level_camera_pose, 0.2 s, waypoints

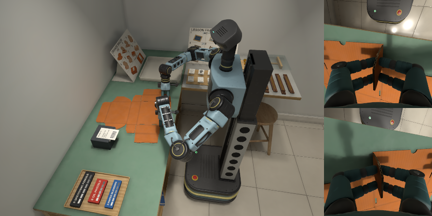R -5 995 1152, -1 97 -23, -5 -23 -97, 0, tips 19 -7 108, 19 7 108, -19 7 108, -19 -7 108. L -17 994 931, 2 97 23, -5 23 -97, 0, tips 19 7 108, 19 -7 108, -19 -7 108, -19 7 108. Base. Camera 1027, -2 68 73, 100 3 0
R499749538499597477495477403000t500500500i500500500m500500500r500500500 L496748483502597523495523403000t500500500i500500500m500500500r500500500 B500500500

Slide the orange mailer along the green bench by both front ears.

R507749529497597477486477404000t500511490i500484484m500484484r500516484 L499748476504597524486524404000t500490491i500515486m500515486r500484485
